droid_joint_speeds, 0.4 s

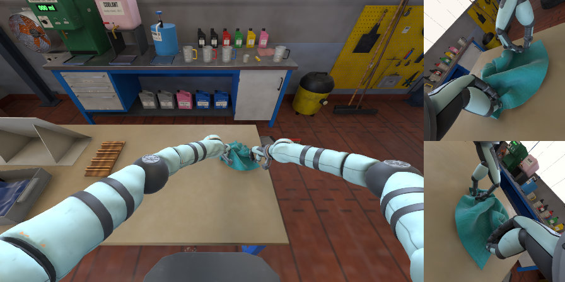R joints 56 46 -81 70 74 -25 20, 561 -205 869, 4 3 -100, 85 53 5, 0, tips 13 35 103, 17 47 104, 3 48 104. L joints 69 -1 -87 28 75 -33 35, 578 -66 863, 0 0 -100, -87 50 0, 0, tips 14 -37 102, 17 -48 105, 3 -45 104. Torso joints 371. Base. Head 0 45. Camera 87 -2 1504, 69 0 -72, 0 -100 0

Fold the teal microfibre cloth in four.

[-0.09, 0.08, 0.08, 0.14, -0.26, 0.05, 0.16, 0.80, 0.000, -0.011, 0.000, 0.000, 0.009, 0.000, 0.000, 0.009, -0.001, 0.00, 0.00, 0.00, 0.00, 0.00, 0.00, 0.00, 1.00, 0.000, 0.000, 0.000, 0.000, 0.000, 0.000, 0.000, 0.000, 0.000, 0.000, 0.000, 0.000, 0.000, 0.00, 0.00]
